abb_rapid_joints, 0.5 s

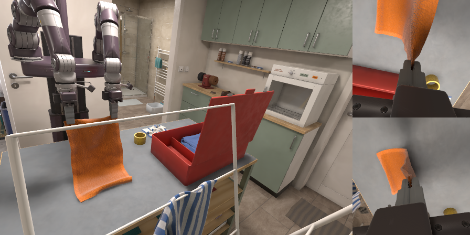R joints -13 51 4 96 -3 25 107, 508 -89 1116, 9 0 -100, -100 1 -9, 4. L joints -13 40 26 81 -2 29 -75, 505 91 1113, 7 0 -100, -100 -1 -7, 4. Torso joints 969. Base. Camera 1274 -192 1462, -70 61 -38, 61 78 13
T_ROB_R: MoveAbsJ [-13.3,50.7,3.8,95.8,-3.0,24.6,106.7], vmax, fine, tool0;
T_ROB_R: g_MoveTo 4.3;
T_ROB_L: MoveAbsJ [-12.9,40.0,26.4,80.8,-1.8,28.6,-74.9], vmax, fine, tool0;
T_ROB_L: g_MoveTo 4.2;
Set_torso [969.3];
Set_base [0.0,0.0,0.0];

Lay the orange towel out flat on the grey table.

T_ROB_R: MoveAbsJ [-14.6,52.4,8.7,100.4,-1.5,17.5,106.7], vmax, fine, tool0;
T_ROB_R: g_MoveTo 0.0;
T_ROB_L: MoveAbsJ [-14.2,41.3,31.6,85.0,0.1,22.0,-75.2], vmax, fine, tool0;
T_ROB_L: g_MoveTo 0.0;
Set_base [0.1,0.2,0.0];
